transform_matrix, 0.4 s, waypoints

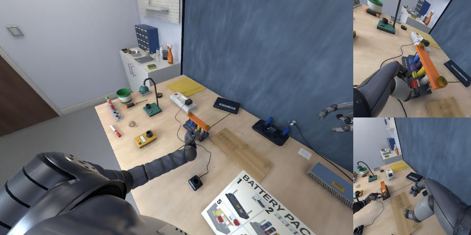R 617 -289 381, -23 63 -74, 94 35 0, 46, tips 15 16 124, 23 77 126, 6 77 126, -10 40 66, -21 39 59. L 595 138 52, 77 -40 -49, -37 -92 15, 9, tips 14 -30 124, 15 -63 125, 7 -45 63, -10 -43 56, -22 -42 51. Base. Head 29 46. Camera 121 39 687, 61 33 -72, 48 -88 0
right matrix: -0.256 0.938 -0.234 0.617 0.697 0.347 0.627 -0.289 0.669 -0.003 -0.743 0.381; gripper: 0.046; thumb: 0.015 0.016 0.124; index: 0.023 0.077 0.126; middle: 0.006 0.077 0.126; ring: -0.010 0.040 0.066; little: -0.021 0.039 0.059
left matrix: 0.512 -0.372 0.774 0.595 -0.066 -0.916 -0.396 0.138 0.856 0.152 -0.493 0.052; gripper: 0.009; thumb: 0.014 -0.030 0.124; index: 0.015 -0.063 0.125; middle: 0.007 -0.045 0.063; ring: -0.010 -0.043 0.056; little: -0.022 -0.042 0.051
base: 0.000 0.000 0.000
head: 0.498 0.798

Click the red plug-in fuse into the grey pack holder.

right matrix: -0.256 0.938 -0.234 0.617 0.697 0.347 0.627 -0.290 0.669 -0.003 -0.743 0.381; middle: 0.006 0.076 0.125
left matrix: 0.501 -0.376 0.779 0.595 -0.026 -0.907 -0.421 0.139 0.865 0.190 -0.464 0.046; gripper: 0.000; thumb: 0.015 -0.038 0.122; index: 0.017 -0.055 0.123; middle: 0.007 -0.044 0.063; ring: -0.010 -0.042 0.056; little: -0.021 -0.041 0.051
